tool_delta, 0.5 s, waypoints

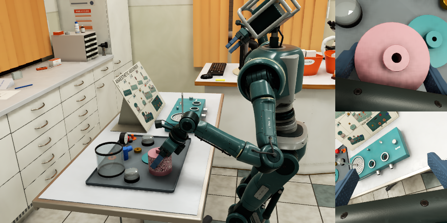R 332 326 1811, -74 67 -4, 31 39 87, 110. L -55 607 1093, -54 81 22, 38 0 93, 89. Base. Camera 659, -1 35 93, 100 4 0

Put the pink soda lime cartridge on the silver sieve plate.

R500500500 L541524454495501506490 B500500500
